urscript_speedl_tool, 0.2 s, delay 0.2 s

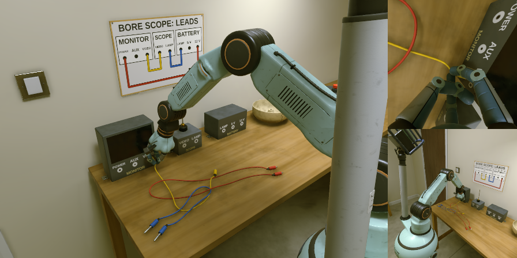R -165 578 862, -32 93 17, -43 -30 85, 12, tips 0 28 100, 7 -1 143, -7 1 143. Base. Camera 629, -1 45 89, 100 3 0

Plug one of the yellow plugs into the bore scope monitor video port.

speedl(in_tool([0.003, 0.011, 0.002, 0.00, 0.00, 0.00]), a=5)
rq_move(235)
set_thumb([0.000, 0.000, 0.000])
set_index([0.000, 0.000, 0.000])
set_middle([0.000, 0.000, 0.000])
set_base([0.000, 0.000, 0.00])
